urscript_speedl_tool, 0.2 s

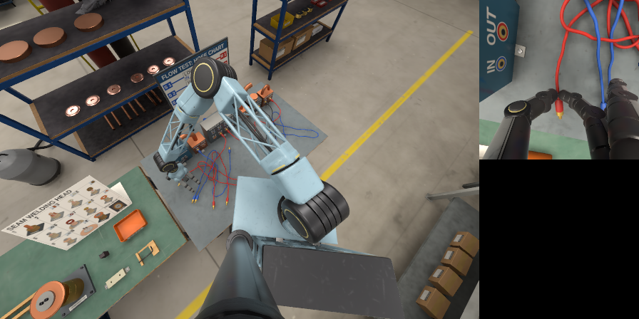R -361 995 287, 0 100 0, 81 0 -59, 0, tips 0 -14 177, 30 100 175, 0 8 179, -30 103 173. Base. Head 5 68. Camera 1061, 0 92 38, 100 0 0

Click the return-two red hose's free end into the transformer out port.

speedl(in_tool([0.000, 0.000, 0.000, 0.00, 0.00, 0.00]), a=5)
rq_move(255)
set_thumb([0.000, 0.000, 0.000])
set_index([0.000, 0.000, 0.000])
set_middle([0.000, 0.000, 0.000])
set_ring([0.000, -0.014, 0.007])
set_base([0.000, 0.000, 0.00])
set_head([0.00, 0.00])
